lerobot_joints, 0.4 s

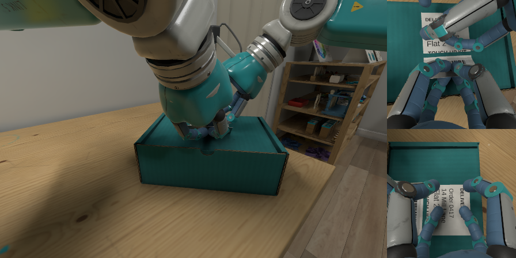R joints 69 37 -58 93 -89 58 -71, 491 8 102, 4 67 -74, 69 -56 -47, 41, tips 0 -30 124, 29 0 123, 0 25 122, -26 0 122. L joints 82 29 -77 124 -140 91 61, 418 4 102, 63 -19 -75, 45 -70 55, 4, tips 0 8 124, 10 0 124, 0 -10 123, -9 0 124. Torso joints 363. Base. Head 5 24. Camera 169 7 208, 91 7 -41, 8 -100 0
{"right_j1.pos": 69.4, "right_j2.pos": 36.7, "right_j3.pos": -57.9, "right_j4.pos": 92.8, "right_j5.pos": -88.9, "right_j6.pos": 58.3, "right_j7.pos": -70.9, "right_grip.pos": 33, "right_thumb_x.pos": 0.0, "right_thumb_y.pos": -29.8, "right_thumb_z.pos": 123.5, "right_index_x.pos": 29.4, "right_index_y.pos": 0.0, "right_index_z.pos": 123.2, "right_middle_x.pos": 0.0, "right_middle_y.pos": 24.9, "right_middle_z.pos": 121.8, "right_ring_x.pos": -25.8, "right_ring_y.pos": 0.0, "right_ring_z.pos": 122.1, "left_j1.pos": 82.3, "left_j2.pos": 29.4, "left_j3.pos": -77.3, "left_j4.pos": 124.4, "left_j5.pos": -140.3, "left_j6.pos": 91.4, "left_j7.pos": 61.5, "left_grip.pos": 3, "left_thumb_x.pos": 0.0, "left_thumb_y.pos": 7.7, "left_thumb_z.pos": 124.1, "left_index_x.pos": 9.8, "left_index_y.pos": 0.0, "left_index_z.pos": 123.7, "left_middle_x.pos": 0.0, "left_middle_y.pos": -10.1, "left_middle_z.pos": 122.6, "left_ring_x.pos": -8.7, "left_ring_y.pos": 0.0, "left_ring_z.pos": 123.5, "t1.pos": 362.7, "forward.pos": 0.0, "left.pos": 0.0, "turn_left.pos": 0.0, "pan.pos": 4.6, "tilt.pos": 24.0}

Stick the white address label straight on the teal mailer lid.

{"right_j1.pos": 68.6, "right_j2.pos": 36.4, "right_j3.pos": -58.3, "right_j4.pos": 92.4, "right_j5.pos": -89.1, "right_j6.pos": 57.9, "right_j7.pos": -71.4, "right_grip.pos": 44, "right_thumb_x.pos": 0.0, "right_thumb_y.pos": -30.4, "right_thumb_z.pos": 123.4, "right_index_x.pos": 29.4, "right_index_y.pos": 0.0, "right_index_z.pos": 123.6, "right_middle_x.pos": 0.0, "right_middle_y.pos": 39.9, "right_middle_z.pos": 125.8, "right_ring_x.pos": -37.8, "right_ring_y.pos": 0.0, "right_ring_z.pos": 125.1, "left_j1.pos": 82.4, "left_j2.pos": 29.4, "left_j3.pos": -77.2, "left_j4.pos": 124.2, "left_j5.pos": -140.2, "left_j6.pos": 91.3, "left_j7.pos": 61.3, "left_grip.pos": 19, "left_thumb_x.pos": 0.0, "left_thumb_y.pos": 18.8, "left_thumb_z.pos": 122.5, "left_index_x.pos": 17.7, "left_index_y.pos": 0.0, "left_index_z.pos": 123.4, "left_middle_x.pos": 0.0, "left_middle_y.pos": -17.4, "left_middle_z.pos": 122.5, "left_ring_x.pos": -23.2, "left_ring_y.pos": 0.0, "left_ring_z.pos": 122.6, "t1.pos": 362.3, "forward.pos": 0.1, "left.pos": 0.0, "turn_left.pos": 0.0, "pan.pos": 4.6, "tilt.pos": 24.0}
